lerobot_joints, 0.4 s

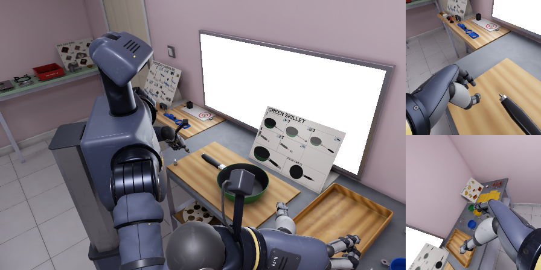R joints -2 57 71 123 85 -94 81, 370 -468 570, 64 67 -38, 68 -72 -12, 96, tips 15 -12 123, 21 106 124, 4 106 125, -13 107 122, -28 104 102. L joints -53 30 24 131 -3 -71 126, 248 492 103, 50 0 -87, 21 -97 12, 11, tips 15 -28 123, 16 -64 124, 6 -43 73, -10 -40 65, -21 -39 59. Torso joints 816. Camera 157 -747 949, 12 84 -53, 98 -19 -7
{"right_j1.pos": -2.4, "right_j2.pos": 56.7, "right_j3.pos": 71.1, "right_j4.pos": 123.2, "right_j5.pos": 85.5, "right_j6.pos": -94.1, "right_j7.pos": 81.3, "right_grip.pos": 100, "right_thumb_x.pos": 14.9, "right_thumb_y.pos": -12.0, "right_thumb_z.pos": 123.1, "right_index_x.pos": 21.1, "right_index_y.pos": 105.6, "right_index_z.pos": 124.2, "right_middle_x.pos": 3.9, "right_middle_y.pos": 106.3, "right_middle_z.pos": 125.3, "right_ring_x.pos": -12.5, "right_ring_y.pos": 106.7, "right_ring_z.pos": 121.6, "right_little_x.pos": -28.1, "right_little_y.pos": 104.4, "right_little_z.pos": 102.2, "left_j1.pos": -53.1, "left_j2.pos": 29.6, "left_j3.pos": 23.6, "left_j4.pos": 131.0, "left_j5.pos": -2.5, "left_j6.pos": -70.9, "left_j7.pos": 126.1, "left_grip.pos": 11, "left_thumb_x.pos": 15.4, "left_thumb_y.pos": -28.2, "left_thumb_z.pos": 122.9, "left_index_x.pos": 15.9, "left_index_y.pos": -64.3, "left_index_z.pos": 123.9, "left_middle_x.pos": 6.3, "left_middle_y.pos": -43.2, "left_middle_z.pos": 73.2, "left_ring_x.pos": -9.8, "left_ring_y.pos": -40.2, "left_ring_z.pos": 65.3, "left_little_x.pos": -21.0, "left_little_y.pos": -39.0, "left_little_z.pos": 58.8, "t1.pos": 815.7}

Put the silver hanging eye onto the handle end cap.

{"right_j1.pos": -2.4, "right_j2.pos": 56.6, "right_j3.pos": 71.3, "right_j4.pos": 123.2, "right_j5.pos": 85.5, "right_j6.pos": -94.2, "right_j7.pos": 81.2, "right_grip.pos": 100, "right_thumb_x.pos": 14.9, "right_thumb_y.pos": -12.0, "right_thumb_z.pos": 123.1, "right_index_x.pos": 21.1, "right_index_y.pos": 105.6, "right_index_z.pos": 124.3, "right_middle_x.pos": 3.9, "right_middle_y.pos": 106.3, "right_middle_z.pos": 125.3, "right_ring_x.pos": -12.6, "right_ring_y.pos": 106.7, "right_ring_z.pos": 121.6, "right_little_x.pos": -28.1, "right_little_y.pos": 104.3, "right_little_z.pos": 102.2, "left_j1.pos": -36.7, "left_j2.pos": 33.6, "left_j3.pos": 20.1, "left_j4.pos": 127.8, "left_j5.pos": 5.9, "left_j6.pos": -107.5, "left_j7.pos": 129.1, "left_grip.pos": 19, "left_thumb_x.pos": 15.4, "left_thumb_y.pos": -23.2, "left_thumb_z.pos": 124.8, "left_index_x.pos": 15.3, "left_index_y.pos": -70.6, "left_index_z.pos": 125.7, "left_middle_x.pos": 6.3, "left_middle_y.pos": -43.5, "left_middle_z.pos": 73.9, "left_ring_x.pos": -9.8, "left_ring_y.pos": -40.2, "left_ring_z.pos": 65.7, "left_little_x.pos": -21.0, "left_little_y.pos": -38.9, "left_little_z.pos": 59.4, "t1.pos": 815.6}
